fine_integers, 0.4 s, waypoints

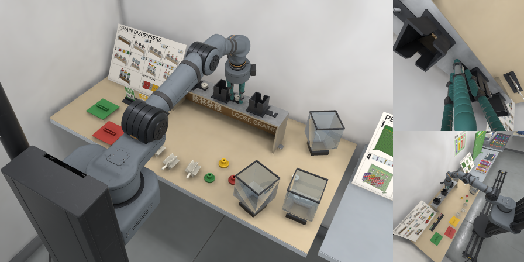R 797 -19 186, 24 4 -97, -97 2 -24, 34. Base. Camera -351 -510 1164, 62 38 -69, 52 -86 -1
79674,-1868,18589,-20649,20874,-2138,3429,0,0,0

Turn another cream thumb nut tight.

79660,-1861,18669,-28615,9236,-3329,3432,1,5,0
